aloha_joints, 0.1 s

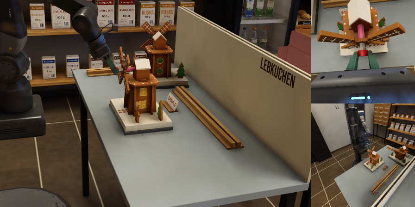R joints 20 9 108 16 36 -31, 440 -169 223, 50 -1 -87, -1 -100 1, 25. Torso joints 426. Base. Camera 84 -1701 775, 30 86 -40, 95 -31 4
[0.354, 0.157, 1.879, 0.282, 0.624, -0.539, 0.23, 0.426, 0.000, 0.000, 0.000]

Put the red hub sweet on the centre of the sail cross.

[0.350, 0.163, 1.874, 0.282, 0.620, -0.535, 0.21, 0.426, 0.000, 0.000, 0.000]
